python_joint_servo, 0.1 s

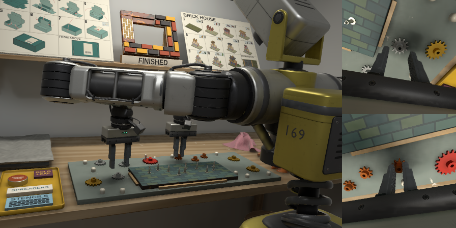R joints 83 4 -94 66 -94 82 -116, 496 18 53, 0 0 -100, 3 100 0, 15. L joints 90 61 -103 109 86 -78 56, 414 277 65, 0 0 -100, -14 99 0, 38. Torso joints 387. Base. Camera -444 549 404, 87 -45 -18, -44 -89 9
right.servo_j([1.443, 0.078, -1.649, 1.152, -1.647, 1.438, -2.022])
right.gripper.move(0.015)
left.servo_j([1.572, 1.064, -1.797, 1.894, 1.499, -1.357, 0.980])
left.gripper.move(0.038)
torso.move(0.387)
base.move(0.000, 0.000, 0.000)

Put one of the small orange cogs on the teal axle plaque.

right.servo_j([1.491, 0.100, -1.629, 1.281, -1.626, 1.491, -1.904])
right.gripper.move(0.000)
